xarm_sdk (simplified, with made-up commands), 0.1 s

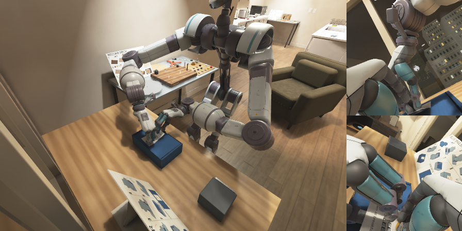R 659 3 95, 0 0 -100, 32 95 0, 4, tips 22 46 153, 30 70 154, 6 70 154. L 592 1 115, 76 2 -65, -65 -9 -76, 27, tips 21 -31 153, 30 -78 155, 6 -78 154. Base. Camera 1031 522 751, -58 -54 -62, -70 71 4
right.set_servo_cartesian([659.3, 2.7, 95.2, -179.9, 0.0, 161.2])
right.set_gripper_position(29)
right.move_thumb(21.6, 45.7, 153.1)
right.move_index(29.7, 70.4, 154.5)
right.move_middle(6.0, 70.0, 154.3)
left.set_servo_cartesian([591.9, 0.7, 114.9, -130.7, -3.2, -85.4])
left.set_gripper_position(191)
left.move_thumb(21.4, -30.9, 152.7)
left.move_index(29.6, -78.0, 154.9)
left.move_middle(5.6, -78.2, 154.4)
base.move(0.0, 0.0, 0.0)

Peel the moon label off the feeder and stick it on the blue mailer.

right.set_servo_cartesian([659.9, 1.3, 90.3, -179.7, 0.1, 161.2])
right.set_gripper_position(82)
right.move_thumb(20.6, 40.9, 154.0)
right.move_index(29.7, 74.1, 155.6)
right.move_middle(5.9, 71.4, 154.9)
left.set_servo_cartesian([584.7, 0.0, 113.9, -130.8, -3.2, -85.5])
left.set_gripper_position(186)
left.move_thumb(22.4, -31.2, 153.6)
left.move_index(29.5, -77.9, 154.9)
left.move_middle(5.5, -77.7, 154.3)
base.move(-0.1, 0.0, 0.0)
